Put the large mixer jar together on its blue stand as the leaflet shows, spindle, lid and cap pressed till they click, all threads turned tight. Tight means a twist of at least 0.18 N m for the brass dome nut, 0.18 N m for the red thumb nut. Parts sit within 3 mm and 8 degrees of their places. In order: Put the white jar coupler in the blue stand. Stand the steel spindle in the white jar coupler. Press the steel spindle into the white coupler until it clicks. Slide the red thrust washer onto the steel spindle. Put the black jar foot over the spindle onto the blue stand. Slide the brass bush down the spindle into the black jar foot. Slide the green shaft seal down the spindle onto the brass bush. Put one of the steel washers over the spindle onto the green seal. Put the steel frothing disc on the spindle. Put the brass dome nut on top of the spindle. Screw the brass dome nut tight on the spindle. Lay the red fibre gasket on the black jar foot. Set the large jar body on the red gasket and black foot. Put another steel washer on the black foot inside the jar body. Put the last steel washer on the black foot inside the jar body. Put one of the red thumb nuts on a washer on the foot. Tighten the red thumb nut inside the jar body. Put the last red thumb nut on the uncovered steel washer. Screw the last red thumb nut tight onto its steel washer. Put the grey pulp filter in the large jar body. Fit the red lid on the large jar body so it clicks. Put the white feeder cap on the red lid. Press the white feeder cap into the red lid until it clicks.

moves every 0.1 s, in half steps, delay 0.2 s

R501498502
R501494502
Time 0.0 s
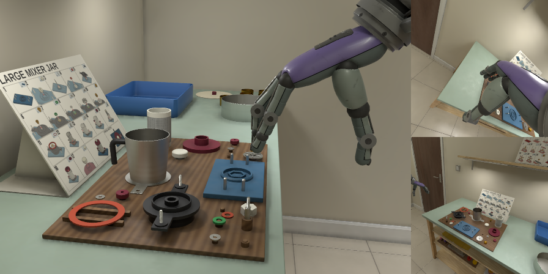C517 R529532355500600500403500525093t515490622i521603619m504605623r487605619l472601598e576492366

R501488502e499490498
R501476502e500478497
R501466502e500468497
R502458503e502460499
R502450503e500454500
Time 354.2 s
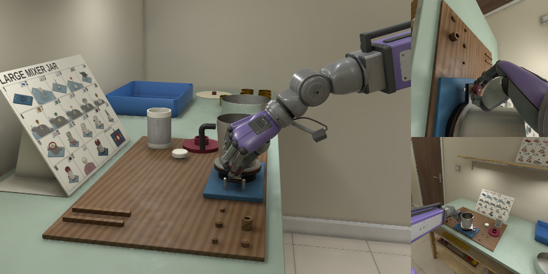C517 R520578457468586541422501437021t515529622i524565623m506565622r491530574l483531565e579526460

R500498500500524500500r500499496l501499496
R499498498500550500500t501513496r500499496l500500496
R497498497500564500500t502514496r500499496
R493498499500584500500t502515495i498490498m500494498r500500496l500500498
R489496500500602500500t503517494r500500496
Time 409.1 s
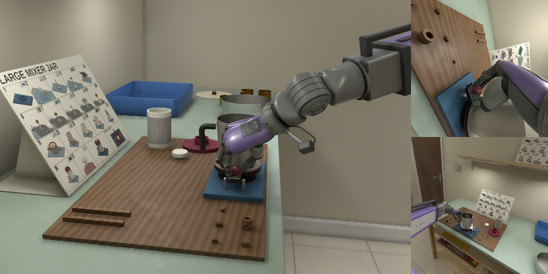C517 R519578456494586551401500488020t513529622i524563623m507565623r492529572l484531562e574527446

R499498503502542499500t507525490r500499496
Rt508525490r500499496l500501499
R503498503500504500500
R503498503500502500500
hold
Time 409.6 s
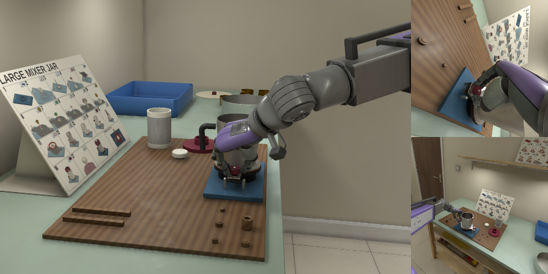C517 R518578456512586550403500524020t512529622i524563622m507565623r492528567l484530558e563527436

Rt509524490i498491498m498485494l500500499
R503498503500498500500t504512496i499496499m499493497
R503498503500496500500t499500500i500500499m501500500r500500501l500500501
R503498503500496500500t500499500i500501500m501501500r500500501l500500501
Rt500499500
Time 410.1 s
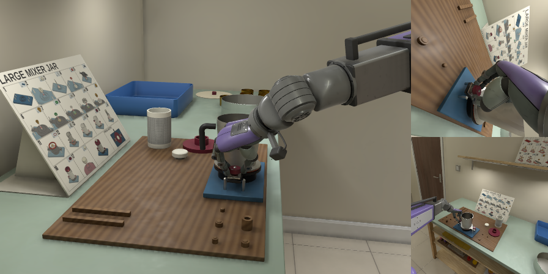C517 R519578456512586550403500524020t513529622i524563623m506565623r492527566l483531557e564527436

R503500503500480500500t500499500m500501500
R505500502499452498500t500499500i500501500m500501500
R510498502499430498500t500495500i500505500m500505500r500500501l500500502
R511500504498420501500t502493500i499509500m499506500r500500503l500499505
R511500504498420501500t502496499m499505499r499503506l500501508
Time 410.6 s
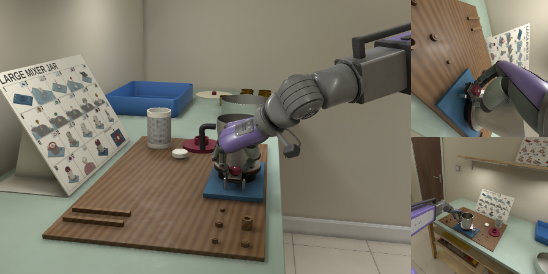C517 R519578457501586552400501499026t512526622i524566623m508568624r492527567l483531558e568527440

R509498505498426501500t502499500i500503500r499503506l500501506
R504494505499444503500t501501500r500501504l500501504
R500494504499472503500i500499500r500501503l500500502
Rr500501503l500501502
Rl500501502
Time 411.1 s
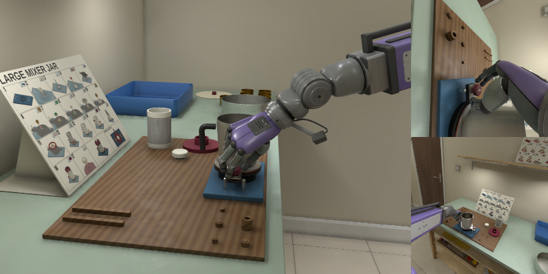C517 R520578457471586543419501442037t514522622i524573623m507573623r492530574l483531565e579526457

Rm500499500r500501502l500501505
hold
Rl500501502
Rt500504500i500498500m500498500l500501501
R503498503498502501500t500505500i500497500m500496500
Rt500505500i500497500m500496500l500500501
Rt500504500i500497500m500496500
Rt500504500i500497500m500496500
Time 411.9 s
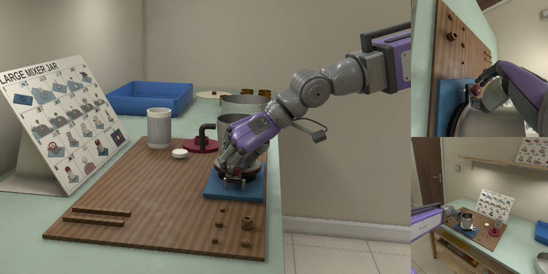C517 R520578457470586542419500441031t515525622i524571623m507571623r492531578l482533570e579526459

Rt500504500i500497500m500496500
Rt500499500i500496500m500501500
Rt500499500i500496500
R500500500500512500500t501510497i500497499m500495498r500500498l500500499
R499500498500534500500t502519494i499493498m499489497r500499496l501499497
R497500499502550499500t502515495i499494498m499491497l501499496
R495498498502558499500t503516494i499493498m499491497r500499496l502499496
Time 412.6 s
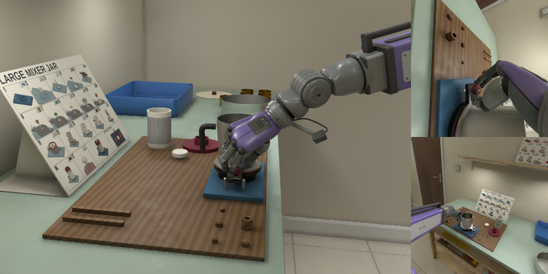C517 R520578457472586542417500444024t515528622i524567623m507568623r492531578l482532570e579526458

R495496498501562502500t505518494i498492499m500490497r500499496l502500496
R494496501501564502500t506521492i498491498m500489496r500499496l501500496
R495498502500562500500t507523491i498490498m500487495r500499496l501499496
R496498502500558500500t508525490i498489497r500499496l500499496
R499496498502542499500r500499496l500500496
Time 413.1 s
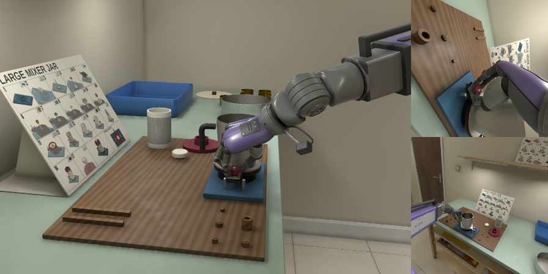C517 R519578457497586551400500494021t512530622i524566623m506566623r492530573l484531563e572527443

R500498500502520499500r500499496
R501498502500506500500t509525489r500499496
R503498501500502500500m499488495r500500496l500500499
hold
hold
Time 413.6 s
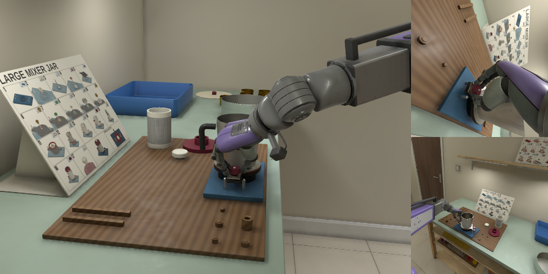C517 R519578457512586550403500524020t512530622i524565622m507566623r492529568l483531558e564527436

R501498502500498500500t505513496i499495499m500493498r500500499
R502498504500496500500t499500500i500499500m501500500r500500501
Rt500499500i500501500
R503498501500494500500m500501500
R505498502500470500500t501500500i500501500
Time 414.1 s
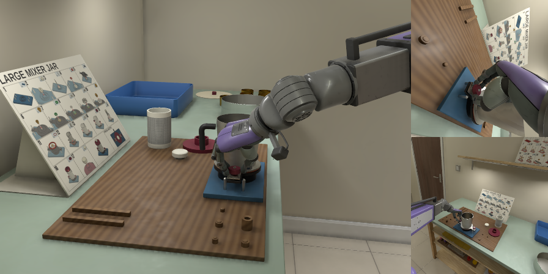C517 R519578457511586550402500522022t512529622i524566623m507567623r492528566l483531557e564527436

R508498503500442500500t501499500i500501500m499501500
R511498504500426500500t500495499i500505500m500505499l500500501
R511500504497422499500t501492499i500507500m500507499r500501504l500501505
R509500505497426499500t502494500m500504500r499501506l500500505
R507498506498432501500t502498500m500501500l499501509
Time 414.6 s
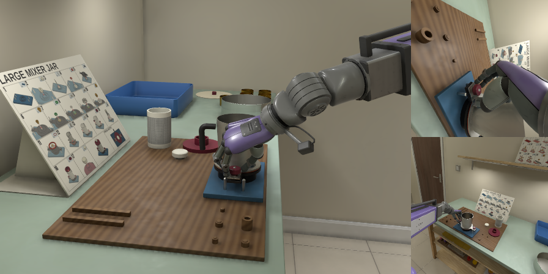C517 R520579457489585551403501478029t512526622i524570623m507571623r492529567l483531558e573527445

R503496507499454503500i499500500r500501503l499501505
Rt501501500i499499500m500499500r500501503l499502505
Rr500501503l500501502
Ri500499500r500501503l500501502
Rr500501503l500500502
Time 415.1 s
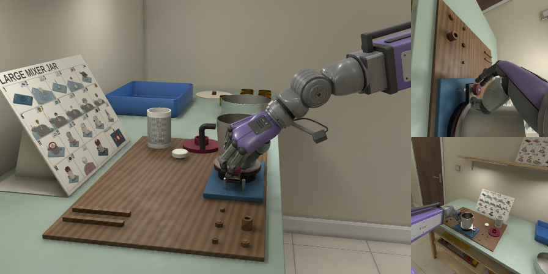C517 R520578457470586542419501441036t514522621i524574623m507573623r492530574l482532566e579526459

Rl501500504
Ri500501500m500499500
Rt500503500i500498500m500496500
R500498500t500504500i500497500m500495500l500500501
Rm500495500
Rt500503500i500497500m500495500
Rt500503500i500497500m500495500
Rt500503500i500497500m500501500
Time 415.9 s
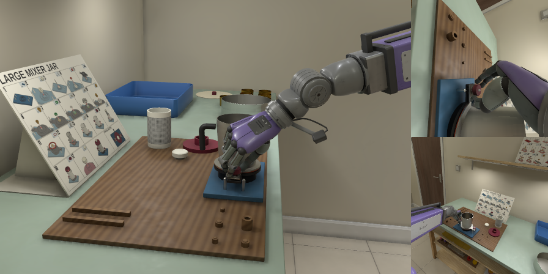C517 R520578457470586542419501441028t515526621i524570623m507568623r492532579l482532571e579526459

Rt500503500i500497500
R502498504500502500500t500499500i500497500
R501500502500514500500i500497500
R500500500500526500500t501507499m499495499r500499498l500500499
R497498499500534500500t502515496i499494499m499491498r500499496l501499497
R497498499500540500500t502518494i499492498m499490497l502499496
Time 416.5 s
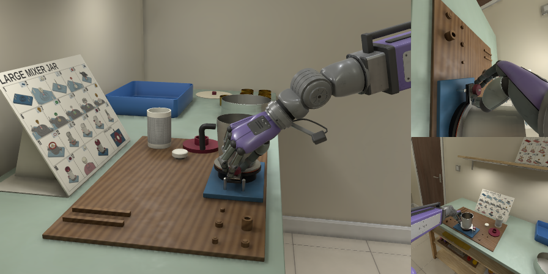C517 R520578457473586544415501447025t515527622i524567623m507569623r492532578l482532571e579526457

R496498500501542502500t502516494r500499496l502499496
R496498500501542502500t503516494i498492498m500490496r500499496l502500496
R498496501500540500500t504519493i498492498m500490496r500499496l501499496
R498496501500536500500t506522491i498491498m500489496r500499496l501499496
R499498503500524500500t508524490m499488495r500499496l501499496
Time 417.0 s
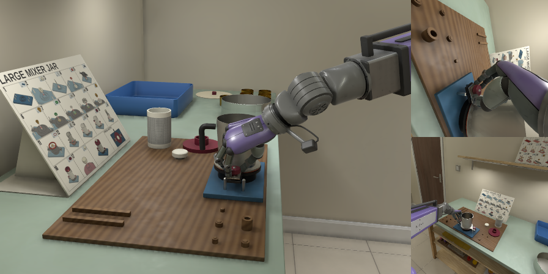C517 R519579456488586550403500477020t512530622i524565622m506566623r492530574l483531565e575527447

Rr500499496
Rr500499496l500500498
Rm500487495r500499496l500501498
Rt504519493i498493498m500489496
Rt501508497i499497499m500495498r500500499l501500500
R502500505500496500500t499500500i500501500m499500500r500501502l500500501
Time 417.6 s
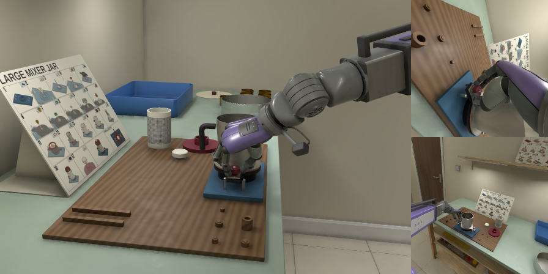C517 R519578456497586551400500494019t515531621i524564622m506567623r492528567l483530558e571527442

Rt500499500m499501500
R502500505500496500500i500501500l500500501
R504500505500474500500t500499500m500501500
R506502504499444498500t500498500i500501500m500502500
R509500505499430498500t499494500i500505500m500505500r500500502l500500502
R508498508498430501500t500494500i499507500m501504500r500501503l499501505
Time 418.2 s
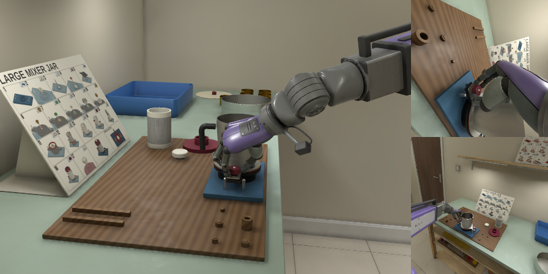C517 R519578457493586551401500485024t515528622i525567623m505568623r492529569l483530559e573527445

R505496507499450503500r499502505l499500505
R501496506499476503500i499502500r499502505l499502508
Rr499501505l500502507
Rr500501503
Rr500500502
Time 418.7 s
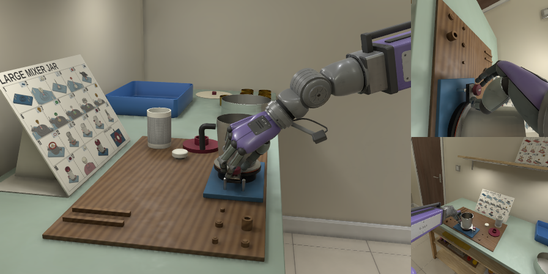C517 R520578457471586542419501442036t515522622i524574623m506573623r492530573l482531564e579526459

Rl500500502
Ri500502500m500499499
R501498502497502499500t500503500i500498500m500496499
R501496502491502495500t500504500i500497500m500495500
R500496500491502495500t500504500
Rt500504500i500497500m500496500
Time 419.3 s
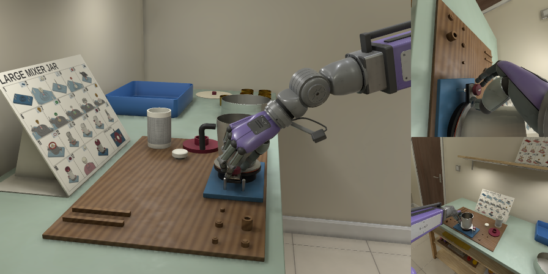C517 R520578457471587541419501441033t515523622i524573623m506571622r491531578l482532570e579526459

Ri500497500m500495500
Rt500503500i500497500m500495500
Rt500503500i500497500m500501500
Rt500499500i500497500
R501500502500514500500i500497500
R500500500500534500500t500501500i500501500m500498500
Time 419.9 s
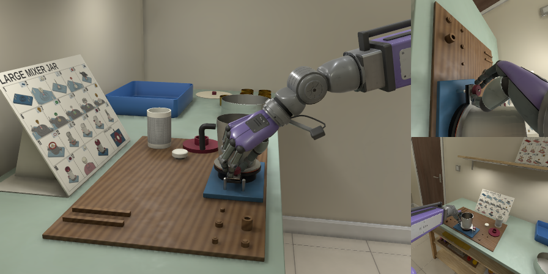C517 R519578457473588538419500442024t515528622i524567623m507567623r491531578l482532570e578525460

R497500499500550500500t501513497i499495499m499492498r500499497l501500499
R496498500500560500500t503525491i498489497m499486495r500499496l501499496
R496496500500562500500t504532485i498483495m499482492r500499496l502499496
R496496500501564502500r500499496l502499496
R495496502501562502500t507532485m499482493r500499496l502500496
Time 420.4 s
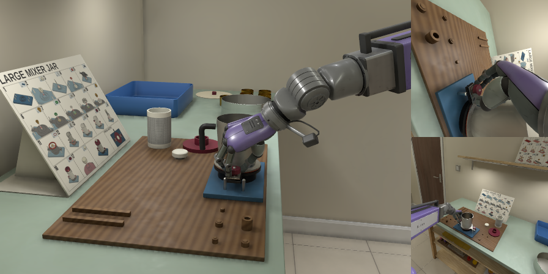C517 R519579457490589545403501477020t513530621i523565622m506566623r491531576l482531568e575526451

R495498504502558499500t508532484i497486496m499482492r500499496l501499496
R498498505502540499500i497488497m499481492r500499496l501499496
R501498506500520500500t509532484i497490497r500499496l500499496
R503498507500506500500
Rt510532484i498489497r500499496l500501498
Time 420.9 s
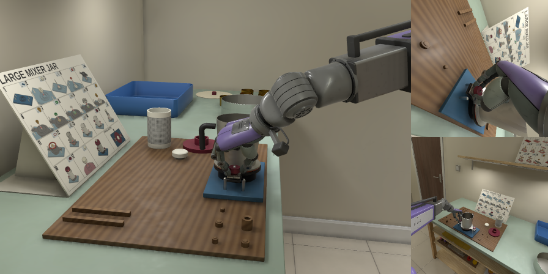C517 R518578456511588546403500523018t511531621i524562622m506567623r492529571l484530561e565526438

Rt509531485
R503500507499500498500t504516495i499494499m500491497r500500499
R503500507499496498500t499500500i499500500m501500500r500501502l500499501
Rt500499500m500501500l500499501
R502500505500498500500i500501500r500500501
R504500505500480500500t500500499m499501500
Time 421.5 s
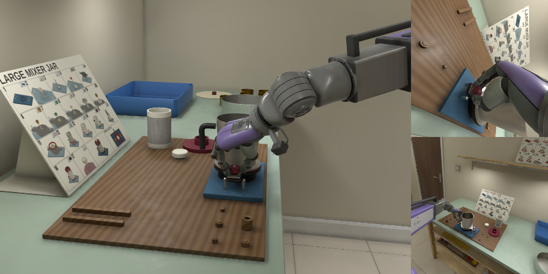C517 R519578456511588546402500522022t512529622i524564623m506568623r492529569l483530559e564526438

R506500504500452500500t500499500i500501500m500502500
R511500504499430498500t500495500i500505500m500505500r500500501l500500502
R511500504497420499500t501492500i499509500m500506500r500501504l500501506
R511500504498420501500t502494500i500510500m500503500r500502505
R509498505498424501500t502498500i500506500r499502505
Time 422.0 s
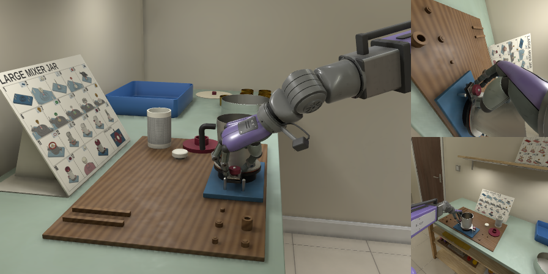C517 R519578457494588547401502484030t512525622i524569623m506572623r492529570l483530560e572526445

R504496505497444503500i500501500m501499499l499502505
R500494504497472503500t501501500i500497500r500501503l499502505
hold
hold
Ri500499500l500500502
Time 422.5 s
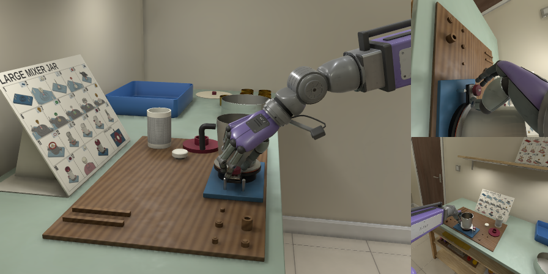C517 R519578457472588538420501440037t515522622i523574623m507573623r491531577l482532568e578526460

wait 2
R500478496
R499452487t500498500i500502500m500502500
R497422479t500494500i500506500m500506500
R497400473t500491500i500509500m500509500
R495386469t500489500i500511500m500511500
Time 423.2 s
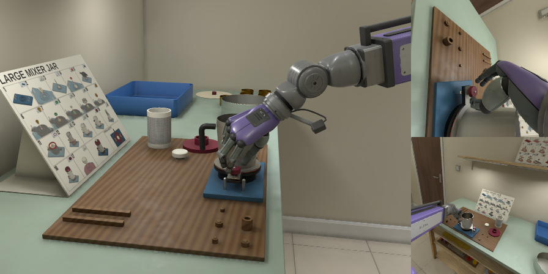C517 R519573455472588538420500440037t515522622i524573623m507573622r492531578l482532570e578521459

R490386478500502500500t500489500i500511500m500511500
R474410516495506498500t500489500i500511499m500511500
R457442561490510493500t500489500i500510498m500510500
R445478594488514492500t500493500i500506499
R443504608486514493500
